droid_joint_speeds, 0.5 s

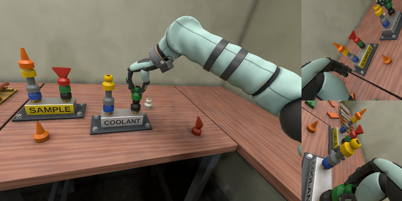R joints 129 61 -76 71 129 -77 13, 709 -126 130, 11 -1 -99, 66 75 7, 14, tips 13 24 104, 18 49 105, 3 52 105. L joints 111 79 -33 88 135 -123 57, 598 282 203, 0 0 -100, -91 42 0, 81, tips 13 10 103, 18 -89 104, 3 -90 105. Torso joints 55. Base. Camera 315 -29 306, 83 -32 -45, -29 -95 13

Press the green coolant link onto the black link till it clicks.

[-0.08, 0.03, 0.01, 0.09, -0.08, 0.09, -0.02, 1.00, 0.000, 0.000, 0.000, 0.000, 0.000, 0.000, 0.000, 0.000, 0.000, 0.00, 0.00, 0.00, 0.00, 0.00, 0.00, 0.00, 0.00, 0.000, 0.000, 0.000, 0.000, 0.000, 0.000, 0.000, 0.000, 0.000, 0.000, 0.000, 0.000, 0.000]
